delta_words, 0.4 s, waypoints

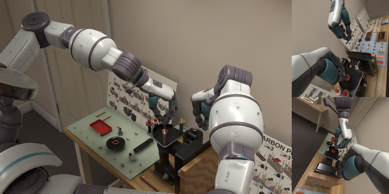R 167 813 1024, 2 100 -4, -50 4 86, 0, tips 21 49 153, 25 68 155, 9 55 85. L 31 856 1135, 5 100 0, -100 5 -5, 4, tips 21 -46 153, 35 -71 155, 9 -69 154. Base. Camera 1948, -2 56 83, 100 4 0

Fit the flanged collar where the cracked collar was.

Rt501504499i500497499m500500500 L down 6 close 4t502489497i498507498m500504498 B500500500
